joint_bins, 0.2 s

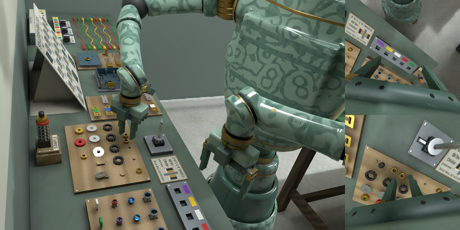R joints 74 55 -102 107 91 -79 64, 402 -277 42, 0 -1 -100, -28 96 0, 32. L joints 85 29 -96 109 108 -99 111, 407 91 145, 0 0 -100, 1 100 0, 110. Torso joints 380. Base. Camera 935 341 688, -64 -53 -56, -71 69 15

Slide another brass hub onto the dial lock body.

121 124 128 119 122 135 122 73 128 128 128 128 128 128 128 255 128 128 128 128
